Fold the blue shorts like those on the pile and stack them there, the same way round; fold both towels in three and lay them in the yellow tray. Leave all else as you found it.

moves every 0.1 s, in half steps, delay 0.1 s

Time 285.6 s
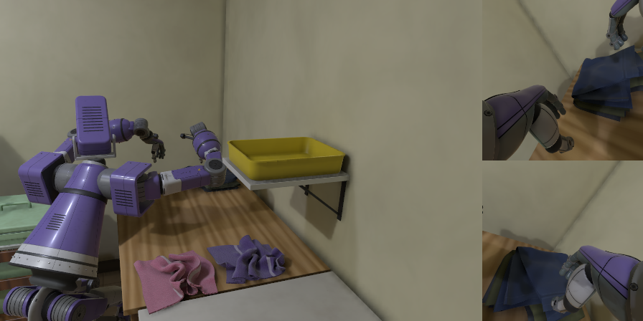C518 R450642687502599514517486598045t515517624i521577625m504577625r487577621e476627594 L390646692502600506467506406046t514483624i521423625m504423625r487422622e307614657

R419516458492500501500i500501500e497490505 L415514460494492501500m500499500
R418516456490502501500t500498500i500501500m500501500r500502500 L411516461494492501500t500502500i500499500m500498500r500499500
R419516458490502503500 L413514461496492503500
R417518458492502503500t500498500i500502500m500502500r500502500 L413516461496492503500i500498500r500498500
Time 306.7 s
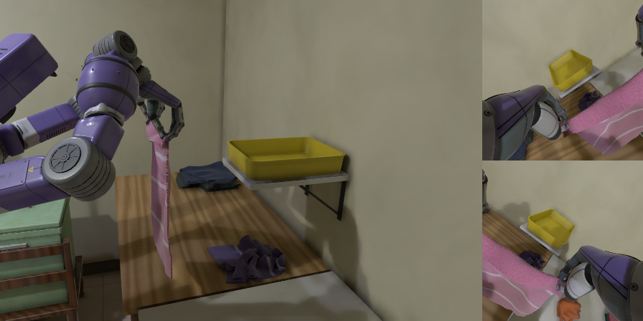C518 R453556462499600500593501537000t516544622i521559626m504555624r487551621e429558397 L432556515500600500407500463000t517456622i521440626m504445625r487449622e370557546

hold
hold
hold
hold
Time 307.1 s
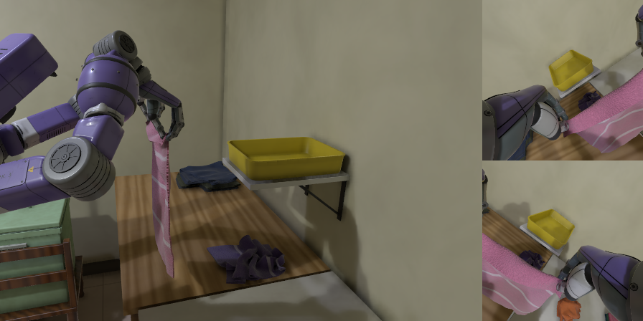C518 R453556462499600500593501537000t516544622i521559626m504555624r487551621e429558397 L432556515500600500407500463000t517456622i521440626m504445625r487449622e370557546

hold
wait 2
B500502500
B500505500
B501509500
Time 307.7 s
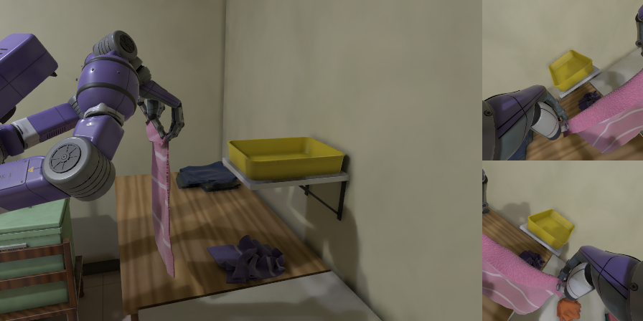C518 R453556462499600500593501537000t516544622i521559626m504555624r487551621e429558398 L432556515500600500407500463000t517456622i521440626m504445625r487449622e370557546

B501513499
B500517499
B500521499
B500524499
